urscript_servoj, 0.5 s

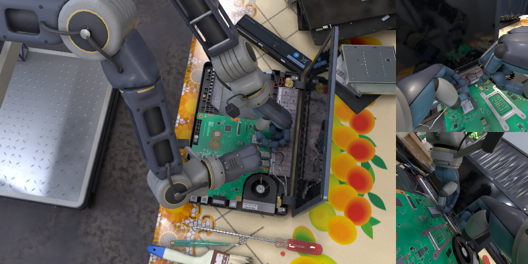R joints -5 81 -38 84 -33 -80 42, 859 -210 53, 55 29 -79, 70 37 62, 0, tips 17 37 67, 14 40 105, 5 37 62, -8 34 56. L joints -10 78 18 61 110 5 -91, 879 -172 27, 0 -56 -83, -100 1 0, 0, tips 15 -30 90, 16 -43 92, 6 -37 57, -8 -35 50. Torso joints 549. Camera 790 -483 936, -8 33 -94, 99 16 -2
servoj([-0.0833, 1.4108, -0.6711, 1.4626, -0.5801, -1.4046, 0.7316]) # right
rq_move(255) # right
set_thumb([0.017, 0.037, 0.067]) # right
set_index([0.014, 0.040, 0.105]) # right
set_middle([0.005, 0.037, 0.062]) # right
set_ring([-0.008, 0.034, 0.056]) # right
servoj([-0.1660, 1.3616, 0.3217, 1.0577, 1.9212, 0.0819, -1.5875]) # left
rq_move(255) # left
set_thumb([0.015, -0.030, 0.090]) # left
set_index([0.016, -0.043, 0.092]) # left
set_middle([0.006, -0.037, 0.057]) # left
set_ring([-0.008, -0.035, 0.050]) # left
set_torso([0.549])

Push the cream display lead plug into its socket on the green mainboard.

servoj([-0.0839, 1.4085, -0.6719, 1.4646, -0.5812, -1.4049, 0.7325]) # right
set_index([0.014, 0.041, 0.105]) # right
set_middle([0.005, 0.036, 0.063]) # right
set_ring([-0.009, 0.034, 0.056]) # right
servoj([-0.1162, 1.3958, 0.3769, 1.0411, 1.7607, 0.1617, -1.5616]) # left
rq_move(253) # left
set_thumb([0.015, -0.032, 0.089]) # left
set_index([0.017, -0.041, 0.091]) # left
set_middle([0.005, -0.037, 0.057]) # left
